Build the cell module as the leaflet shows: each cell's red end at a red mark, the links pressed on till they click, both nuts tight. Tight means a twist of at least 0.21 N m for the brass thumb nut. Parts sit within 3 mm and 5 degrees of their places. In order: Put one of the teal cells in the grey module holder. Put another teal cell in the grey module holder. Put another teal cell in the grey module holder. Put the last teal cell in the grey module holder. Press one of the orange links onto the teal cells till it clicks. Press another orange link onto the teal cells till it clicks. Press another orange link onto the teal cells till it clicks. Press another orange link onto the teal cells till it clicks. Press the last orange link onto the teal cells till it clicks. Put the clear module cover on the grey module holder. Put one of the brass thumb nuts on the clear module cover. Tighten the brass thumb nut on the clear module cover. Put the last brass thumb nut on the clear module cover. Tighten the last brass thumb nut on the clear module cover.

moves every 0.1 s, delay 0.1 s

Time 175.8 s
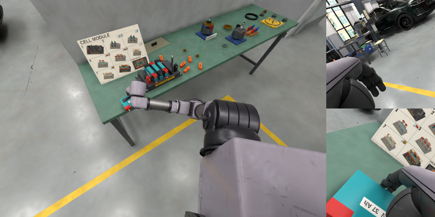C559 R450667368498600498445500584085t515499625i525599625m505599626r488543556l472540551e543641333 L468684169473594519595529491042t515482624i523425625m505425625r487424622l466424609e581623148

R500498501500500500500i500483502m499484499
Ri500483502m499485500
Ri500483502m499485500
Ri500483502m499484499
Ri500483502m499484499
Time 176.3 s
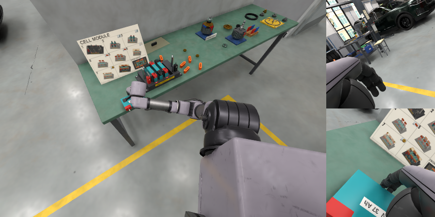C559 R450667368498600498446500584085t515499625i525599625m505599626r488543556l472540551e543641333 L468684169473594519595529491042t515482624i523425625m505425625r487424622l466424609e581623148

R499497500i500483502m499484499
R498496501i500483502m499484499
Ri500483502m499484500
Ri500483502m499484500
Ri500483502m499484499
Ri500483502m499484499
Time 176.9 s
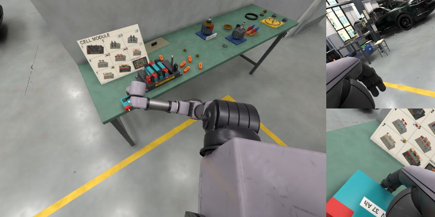C559 R450667368498600498446501584085t515499625i525599625m505599626r488543556l472540551e542641333 L468684169473594519595529491042t515482624i523425625m505425625r487424622l466424609e581623148

R500499500501500500500i500483502m499484499
R501504499501500499500i500483502m499484499
R502507498501500499500i500483502m499484499
R502507498501499499500i500483502m499484500
R501505500i500483502m499485500
R500504501i500483502m499485499
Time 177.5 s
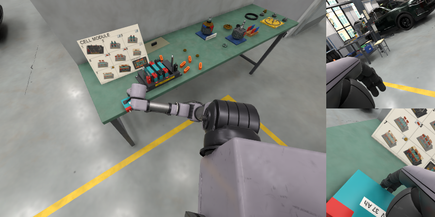C559 R451670367499600499445500584085t515499625i525599625m505599626r488543556l472540551e542643330 L468684169473594519595529491042t515482624i523425625m505425625r487424622l466424609e581623148

R499505501t501518501i500491502m499491500
Rt500502500i500499500m500499500
Rt500499500i500501500m500501500
hold
Ri500501500m500501500
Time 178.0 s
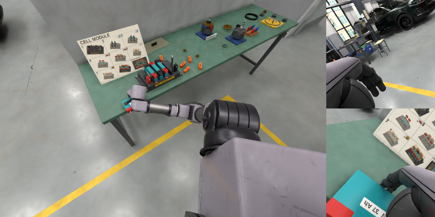C559 R450672368499600500445500583090t515496624i525601625m505600626r488543556l472540551e543643329 L468684170473594519595529491042t515482624i523425625m505425625r487424622l466424609e581623148

Rt500500501i500501500m500501500
Rt501497500m500505500
Rt501493498i500504499m500505500r500498504l500498504
Rt501492498r500497506l501497505
Rt500495499r500497507l501498506
Rr500499505l500499505
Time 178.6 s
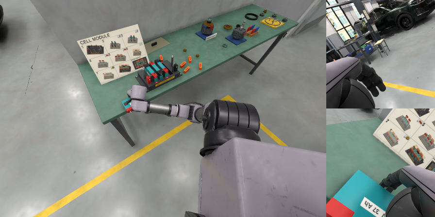C559 R450672367499600500445500583096t516489623i526605624m505605626r488541559l473538554e543644329 L468684170473594519595529491042t515482624i523425625m505425625r487424622l466424609e581623148

Rr500500504
R500499500l500500502
R500497500
R500492500t499500500
R500483500
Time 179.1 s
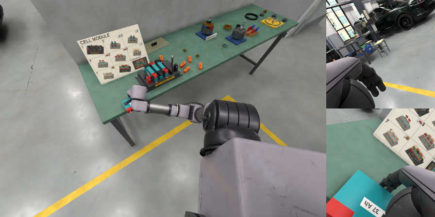C559 R450672367499600500445500583096t516488623i526605624m505606626r489540566l473538559e543643329 L468684170473594519595529491042t515482624i523425625m505425625r487424622l466424609e581623148

R501478499502500501500
R503478496506500503500
R505486492509501506500t500504501i499495501m500497500
R507493488512501508500t500505501m500496499
R508498487514500510500t500507501i499493501m500493500
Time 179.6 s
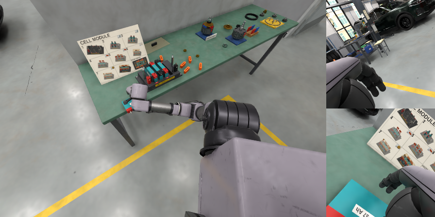C559 R451663366495600508446491583096t515488623i526604625m505605626r489540566l473538559e545643330 L468684170473594519595529491042t515482624i523425625m505425625r487424622l466424609e581623148

R508500487516500510500t500507500i499494500
R508501488516500510500t500508500i499492500m500494500
R508501488516500510500m500492500
R508502489516500511500t500506500i499494500m500490500
R508503489515500510500t500507500i499495500m500489500
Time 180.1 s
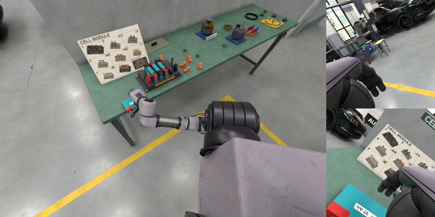C559 R455661361478591534450459577079t515500624i525593625m505595625r489540566l473538559e556650313 L468684170473594519595529491042t515482624i523425625m505425625r487424622l466424609e581623148

R507505490515500510500t500509500i499493500m500489500
R505505491515500510500t500510500i499491500m500490500
R505506491515500510500t500511500i499490500m500495500
R505507492513499509500t500505500i500495500m500495500
R504508493513499509500t500503500i500495500
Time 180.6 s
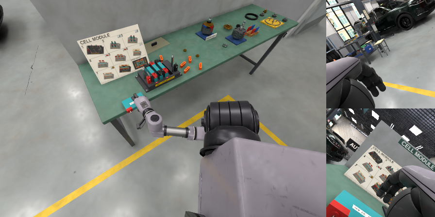C559 R458662356463573558461432562052t515513624i524581625m505580625r489540566l473538559e566650302 L468684170473594519595529491042t515482624i523425625m505425625r487424622l466424609e581623148

R504508494514500509500i500499500m500499500
R504509493514500509500t500511499i500494500m500495499r500500499l500500499
R504511493514499509500t500501500i500499500m500499500r500500501l500500501
R504511495515499510500t500505500i500497500m500497500r500499500l500500501
R503511496515500510500t500496500i500502500m500502500r500500501
